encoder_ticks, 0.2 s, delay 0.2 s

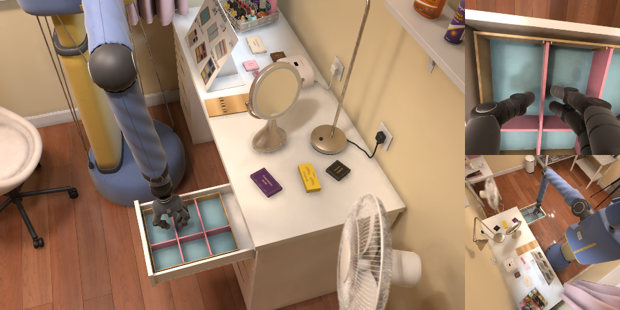R joints 39 81 -122 87 -3 -6 85, 214 -789 51, 8 -1 -100, 98 17 8, 25, tips 0 -25 176, 15 23 178, -15 23 178. Torso joints 931. Base. Camera 291 -1693 1558, 10 62 -77, 99 -14 2
2490,2972,662,3040,2019,1985,3015,25,0,-25,176,15,23,178,-15,23,178,931,0,0,2048

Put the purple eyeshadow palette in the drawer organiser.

2537,3046,714,3157,1942,1864,2961,92,0,-58,176,15,57,178,-15,57,178,931,0,0,2048
